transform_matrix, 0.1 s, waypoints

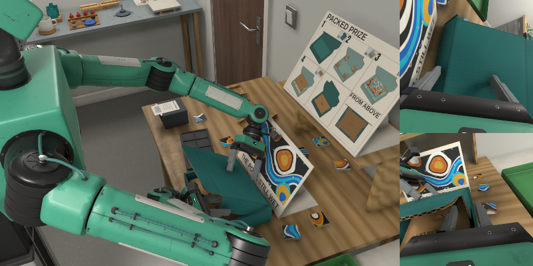R 487 -100 135, 90 1 -43, -1 -100 -6, 40. L 614 44 98, -54 -59 -60, -75 -1 67, 110. Base. Camera 231 -825 1020, 21 76 -62, 94 -33 -7
right matrix: 0.429 -0.015 0.903 0.487 -0.056 -0.998 0.010 -0.100 0.902 -0.055 -0.429 0.135; gripper: 0.040
left matrix: 0.396 -0.746 -0.536 0.614 -0.808 -0.006 -0.589 0.044 0.436 0.666 -0.605 0.098; gripper: 0.110
base: 0.000 0.000 0.000

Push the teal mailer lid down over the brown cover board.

right matrix: 0.431 -0.017 0.902 0.476 -0.056 -0.998 0.008 -0.100 0.901 -0.054 -0.431 0.140
left matrix: 0.398 -0.745 -0.535 0.614 -0.810 -0.011 -0.587 0.043 0.431 0.667 -0.608 0.098
